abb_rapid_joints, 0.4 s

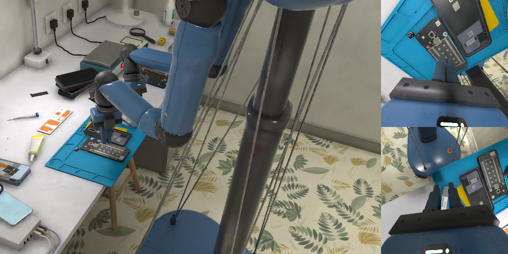R joints 1 -1 89 20 -108 14, 348 -146 57, -34 33 -88, 25 93 26, 22. L joints -29 -1 94 1 -93 163, 382 43 58, -1 -1 -100, -72 -69 1, 7. Torso joints 753. Base. Camera -130 1092 989, 17 -79 -59, -94 -30 13
T_ROB_R: MoveAbsJ [0.8,-1.4,89.1,20.3,-107.9,13.9], vmax, fine, tool0;
T_ROB_R: g_MoveTo 21.8;
T_ROB_L: MoveAbsJ [-29.4,-1.4,94.2,0.5,-92.8,163.0], vmax, fine, tool0;
T_ROB_L: g_MoveTo 6.6;
Set_torso [752.5];
Set_base [0.0,0.0,0.0];

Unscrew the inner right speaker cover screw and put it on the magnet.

T_ROB_L: MoveAbsJ [-21.2,6.2,85.3,0.1,-91.8,161.8], vmax, fine, tool0;
T_ROB_L: g_MoveTo 0.0;
Set_base [0.2,0.1,0.0];
